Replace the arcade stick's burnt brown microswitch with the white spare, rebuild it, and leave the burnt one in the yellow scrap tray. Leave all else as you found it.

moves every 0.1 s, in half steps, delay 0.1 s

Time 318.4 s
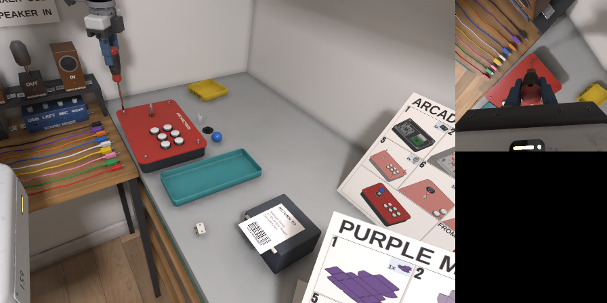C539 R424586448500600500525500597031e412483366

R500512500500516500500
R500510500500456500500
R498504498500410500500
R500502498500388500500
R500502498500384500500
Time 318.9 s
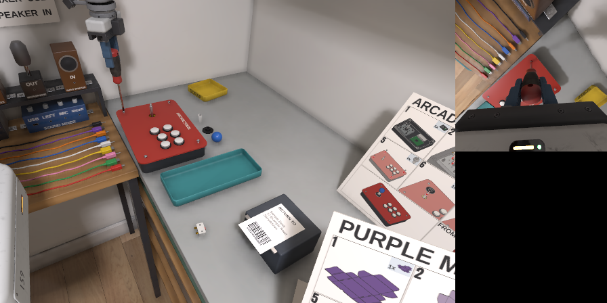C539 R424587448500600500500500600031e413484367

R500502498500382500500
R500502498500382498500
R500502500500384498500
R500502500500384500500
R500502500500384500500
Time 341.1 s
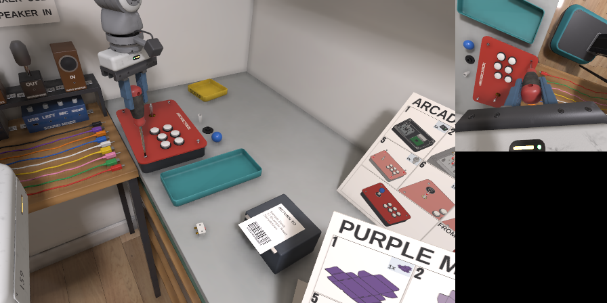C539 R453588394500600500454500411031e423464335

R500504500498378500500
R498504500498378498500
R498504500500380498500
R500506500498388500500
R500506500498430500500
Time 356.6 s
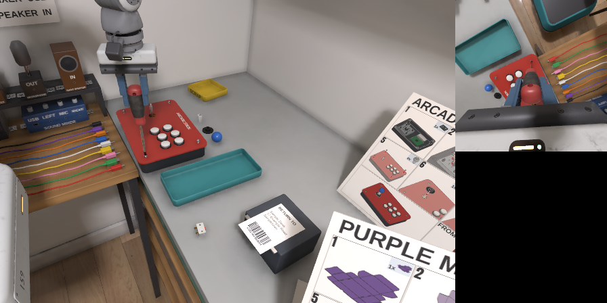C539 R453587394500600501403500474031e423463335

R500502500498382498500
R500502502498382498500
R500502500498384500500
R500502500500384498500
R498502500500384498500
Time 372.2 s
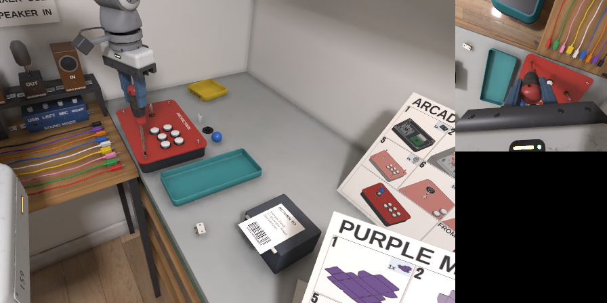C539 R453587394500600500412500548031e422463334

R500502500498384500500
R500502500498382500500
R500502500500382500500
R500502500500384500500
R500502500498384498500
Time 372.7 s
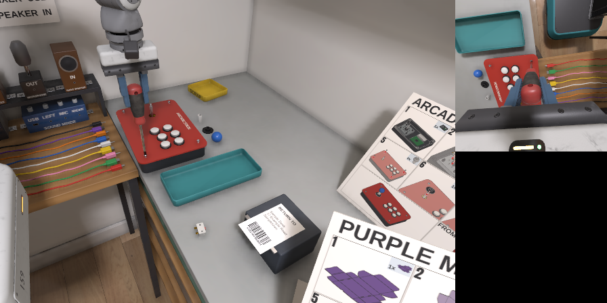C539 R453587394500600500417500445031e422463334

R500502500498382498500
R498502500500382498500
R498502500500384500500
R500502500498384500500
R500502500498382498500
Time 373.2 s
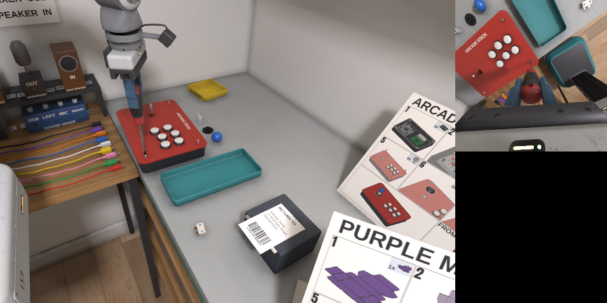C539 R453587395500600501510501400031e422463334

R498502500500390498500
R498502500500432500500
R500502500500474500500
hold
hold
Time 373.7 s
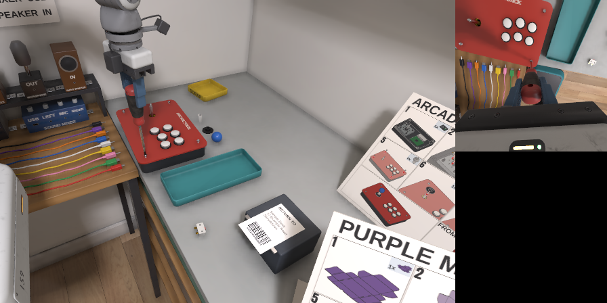C539 R453587395500600500575500433031e422463335

R500494500
R500488500500508500500
R500488500500546500500
R500494500500586500500
R500500500500604502500
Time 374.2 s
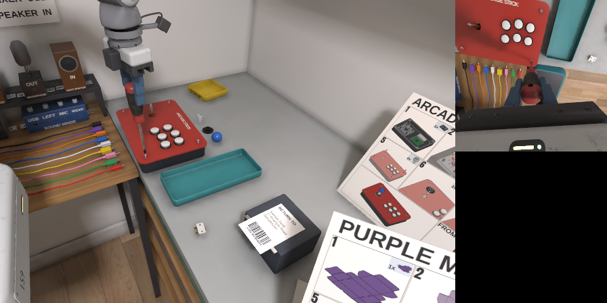C539 R453585395500600500565500424031e422463334

R500500498500608502500
R502500498500610500500
R500498498500608500500
R500500500500608502500
R500500500500602502500
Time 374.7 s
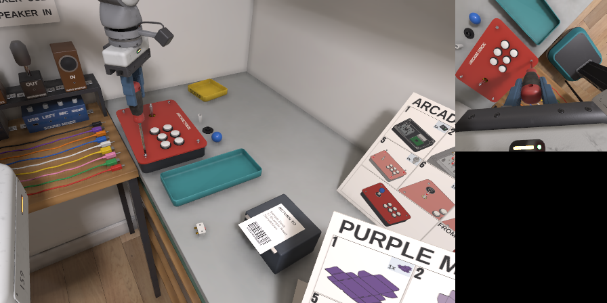C539 R453585395500600500471500404031e422463334

R500506498500564500500
R498512498500514500500
R500510500500458500500
R500504500500416500500
R500502500500396500500
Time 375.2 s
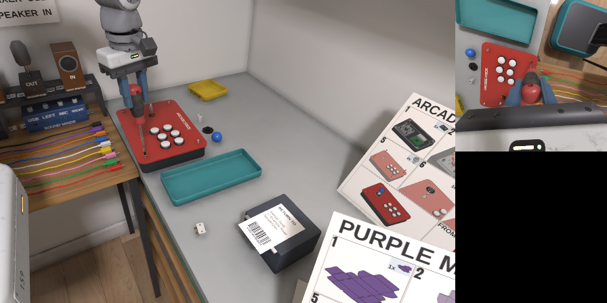C539 R453587395500600500440500420031e422463334

R500502500500390498500
R500502502498390498500
R500502502498390498500
R500502500500390500500
R498502500500398500500
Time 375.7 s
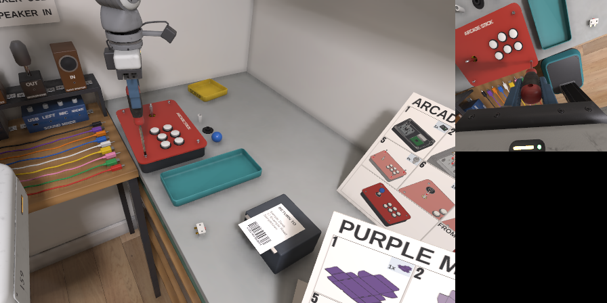C539 R453587395500600500534500406031e422463335

R498502500500436500500
R500502500500474500500
hold
R500502500500500500500
hold
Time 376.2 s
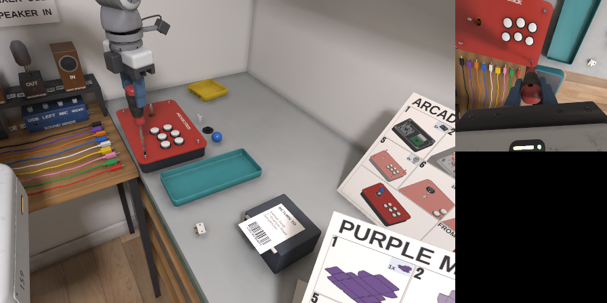C539 R453587395500600500575500434031e422463335

hold
R500492500
R500482498
R502466498
R506456499500502498500
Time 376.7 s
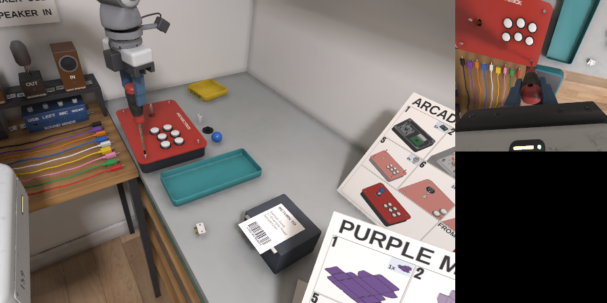C539 R453585395500600500574500433031e422463334

R516458498502504496500
R527468497503506494500
R543482493505510493500
R559494491508514487500
R580512487514518480500
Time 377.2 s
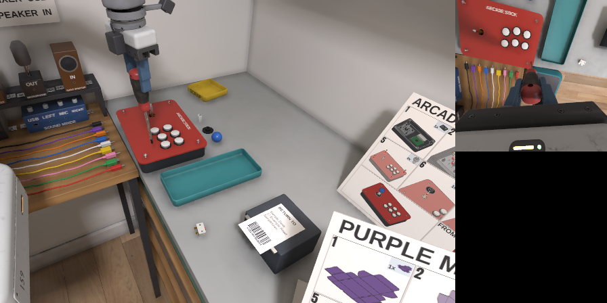C539 R457577394503600502572499431031e420461328

R594526487519520472500
R584534490520518470500
R563536493517512472500
R549534494515510474500
R543532495515510478500
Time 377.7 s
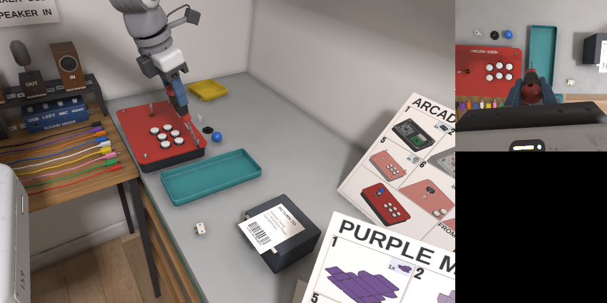C539 R480583391527595515559496419031e425462328

R534526498514506482500
R524522499512504485500
R518520498510504487500
R518518498509504489500
R520518498509504489500
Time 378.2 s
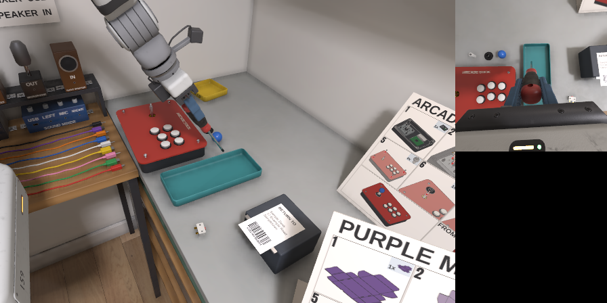C539 R489590390544587523553496415031e429464332

R523518497510504487500
R527522497512504483500
R534530498515506478500
R538536498519506476500
R524526501516504484500
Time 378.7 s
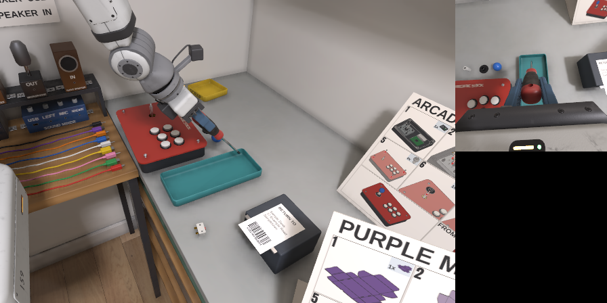C539 R496596389556577530549497413031e435469338

hold
hold
hold
R500518500500500500507
R500534500
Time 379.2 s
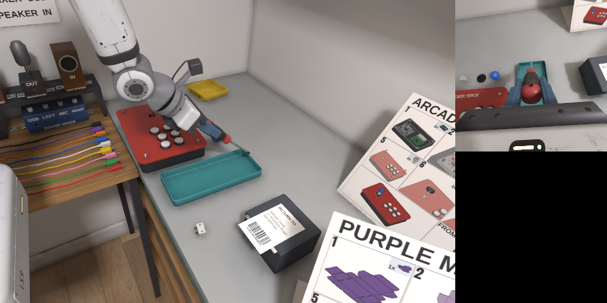C539 R499600389562571534548500412031e439472342

R502540500
R498540500
R489534495
R481528490
R472530485
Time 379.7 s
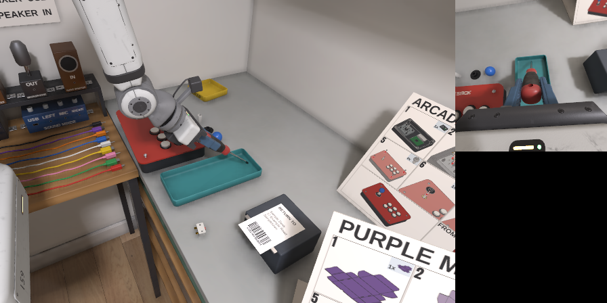C539 R498610389562571534548500412031e444479348

R466540482
R466548482
R470550482
R474550485
R477554487
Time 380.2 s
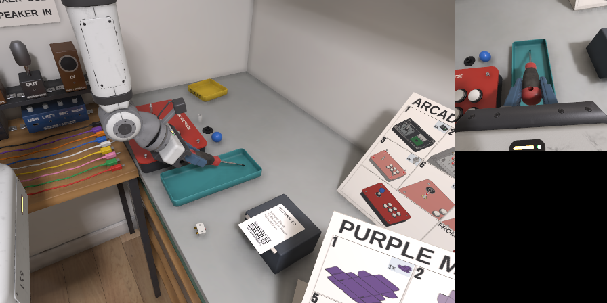C539 R490620385563570534548500412032e447486356

R481556490
R485556492
R491548495
R494536497
R496518498
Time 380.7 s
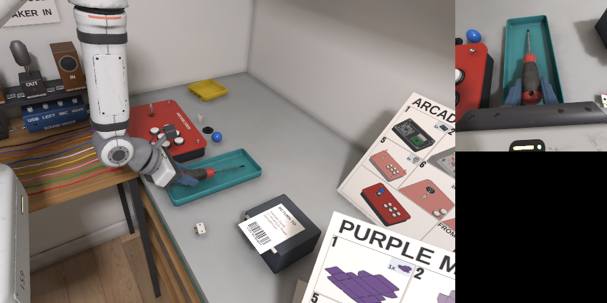C539 R485635382562570534548500412032e451500366

R498506500500500502512
hold
hold
R500500500498500500500
hold
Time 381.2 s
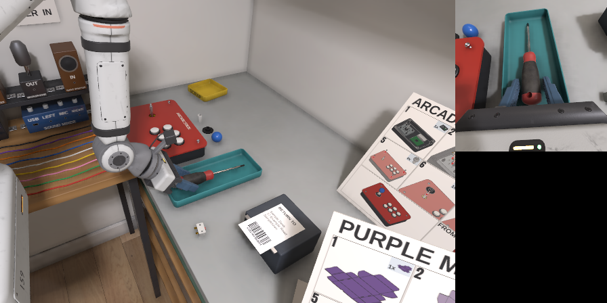C539 R485637382562571534548501412044e451502367

hold
R493472495
R485442490
R483422492
R486422496502502502540
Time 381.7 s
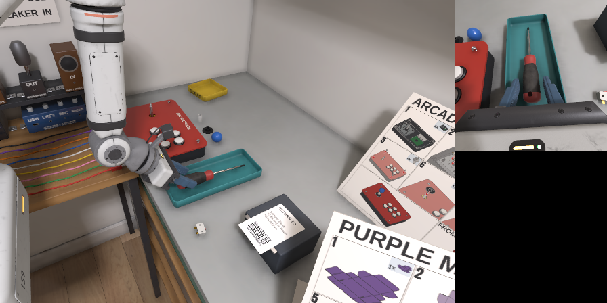C539 R483631381562571533548500412044e448496365

R491444507505508509540
R490468519506514517540
R481484542512532532540
R469490561519550545533
R467492563519550545500
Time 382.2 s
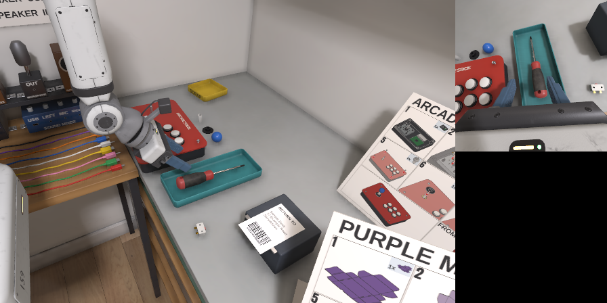C539 R480618385557577530535510407062e438481355

R472492551514542536500
R479494544508538531500
R479494542507536529500
R479496538507532525500
R482496530506530521500
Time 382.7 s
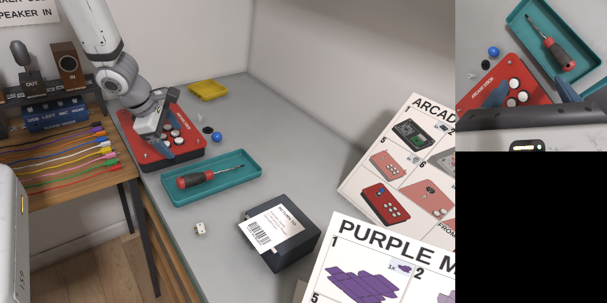C539 R473617398541589521493526404086e432478355

R485496526502528518500
R485496528502528518500
R482496530502530520500
R480496532501534522500
R475494541499544526500
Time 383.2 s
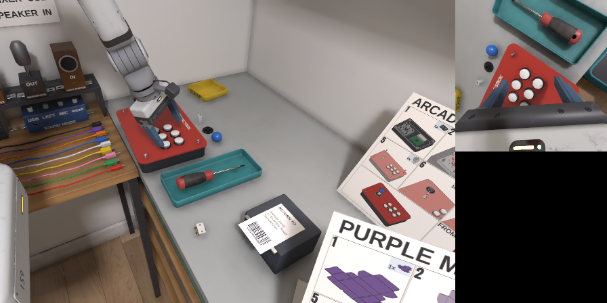C539 R468615407527595514459524412086e431479357

R470492553497554530500
R467492557496556532500
R472496549495548528500
R477500540495540522500
R485508526496526514500
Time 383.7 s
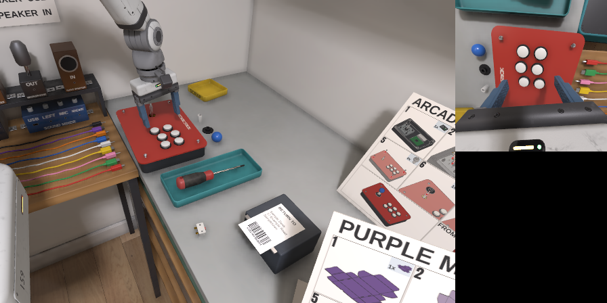C539 R461614420506600503420507440086e432485363

R492518513497514506500
R497532506498508502500
R498536502
R500524500
R500508500
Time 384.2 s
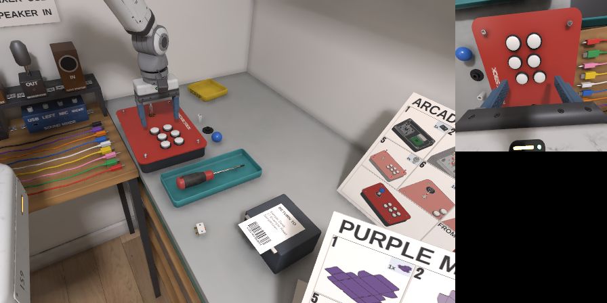C539 R459619424500600500412500452086e434491368

R500500500
hold
R500504500
R500524500
R502542502
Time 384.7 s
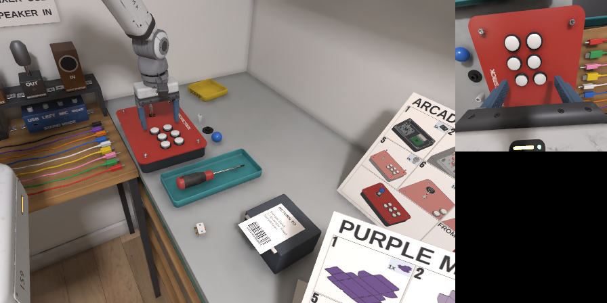C539 R458622424500600500412500452086e434492369

R502536502
R500520500
hold
hold
R500504500500500500460
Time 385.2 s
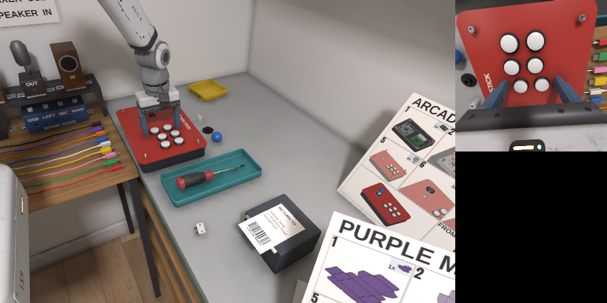C539 R459628425500600500412500452086e435496372

R500502500500500500460
R500502500500500500460
R500502500502500500460
R502502500502500500460
R500502498500500500490
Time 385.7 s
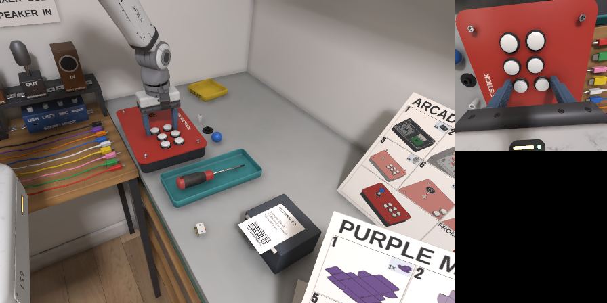C539 R459628425500600500412500452071e435496372

R500502498500500500490
R500502498500500500490
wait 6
R500498500
R500492500
R500486500
R500484500
R498488500
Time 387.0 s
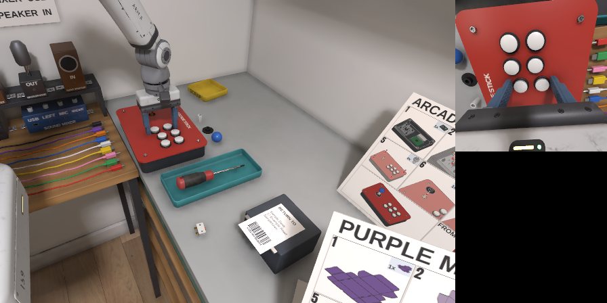C539 R459627425500600500412500452071e435496371

R500492500
hold
hold
hold
R498480500
R498462500
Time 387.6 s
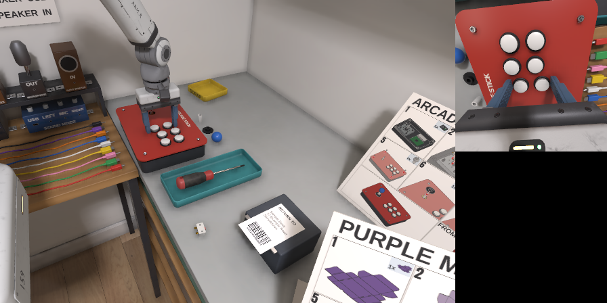C539 R459626425500600500412500452071e435495371

R500446498
R502444498500498500500
R502458498500492500500
R504478498502488500500
R507492495500480500500
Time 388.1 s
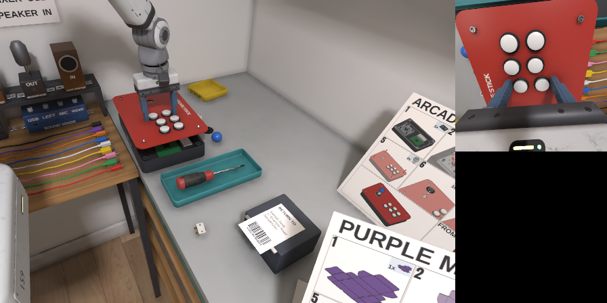C539 R459614425500600500414500450071e433488366

R509494493500470500500
R513496489500454500500
R518496486502440498500
R520498482502434498500
R520498480500434500500
